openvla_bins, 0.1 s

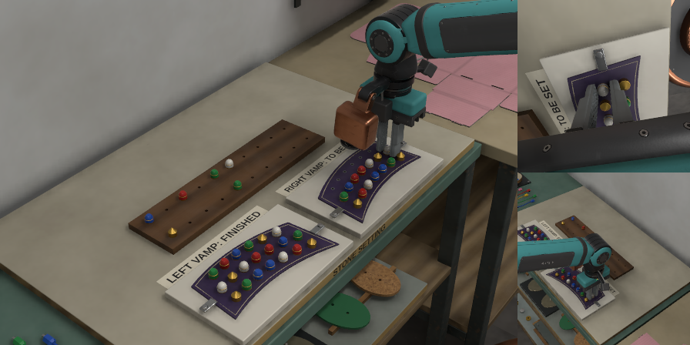R 237 -48 1417, 3 81 58, 77 36 -54, 18. Camera 1648, -3 -81 -59

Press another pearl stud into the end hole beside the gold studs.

129 126 127 128 128 128 41
